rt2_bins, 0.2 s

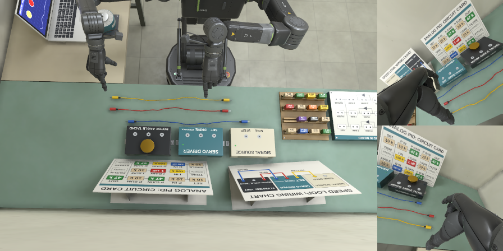R 467 -435 1026, 7 19 -98, 97 -26 2, 72, tips 15 -12 123, 15 105 124, 6 44 75, -10 40 66, -21 39 59. L 503 -43 1067, 0 0 -100, -100 0 0, 72, tips 15 12 123, 15 -105 124, 6 -44 74, -10 -40 66, -21 -39 60. Base. Camera 948 -136 2066, -26 3 -97, -1 100 3

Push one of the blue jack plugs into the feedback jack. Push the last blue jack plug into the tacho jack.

0 153 145 121 85 138 153 63 128 128 128 128 128 128 128 128 128 128 128 128 128 128 128 128 128 128 128 128 128 64 128 128 128 128 128 128 128 128 128 128 128 128 128 128 128 128 128 128
